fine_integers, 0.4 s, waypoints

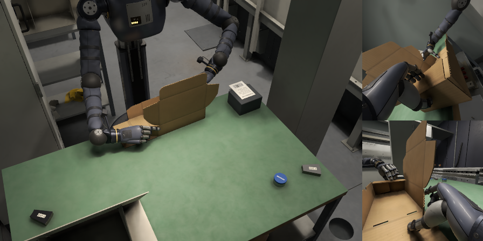R 575 -163 37, -24 77 -59, 63 59 51, 58, tips 22 -1 126, 15 100 125, 6 43 74, -9 40 66, -21 39 59. L 505 91 75, 34 -43 -83, -21 83 -52, 56, tips 15 -11 124, 21 -83 125, 4 -82 126, -13 -83 122, -28 -84 109. Base. Camera 1567 -478 1150, -63 30 -71, 43 90 0
57488,-16342,3712,-7025,-23201,-10183,5762,2237,-115,12574,1517,9955,12549,636,4339,7421,-947,3988,6551,-2110,3894,5942,50476,9121,7458,-4250,27298,-7237,5609,1489,-1130,12433,2077,-8263,12543,378,-8213,12555,-1259,-8258,12193,-2789,-8442,10943,0,0,0

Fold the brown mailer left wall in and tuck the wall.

57037,-16013,3069,-6400,-24546,-10495,1818,1649,2303,12523,1629,7366,12818,636,4344,7021,-947,3988,6251,-2063,3895,5635,50675,9147,7238,-4243,27336,-7198,5479,1499,-1126,12434,2143,-7994,12538,380,-8232,12559,-1248,-8248,12195,-2785,-8372,10935,7,0,5
